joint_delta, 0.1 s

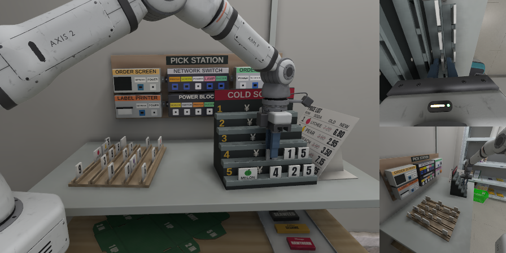R joints 51 54 67 0 59 24, 485 -532 89, 0 1 -100, -97 -25 0, 19. Torso joints 494. Camera -226 -404 337, 96 15 -24, 15 -99 -1

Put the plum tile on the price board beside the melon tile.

R500484498500517500500
